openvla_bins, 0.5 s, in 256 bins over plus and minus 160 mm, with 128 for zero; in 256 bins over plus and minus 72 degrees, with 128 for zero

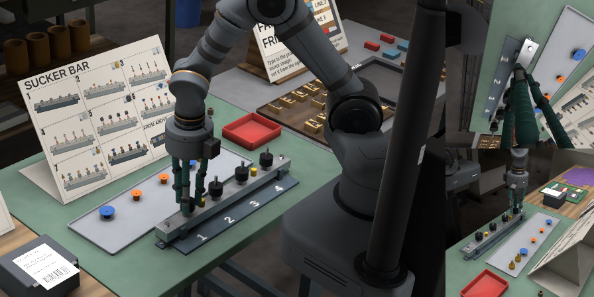R -77 115 1627, -4 85 53, -92 17 -35, 32. Camera 1046, 5 -85 -53

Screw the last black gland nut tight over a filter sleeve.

128 128 128 123 217 184 46
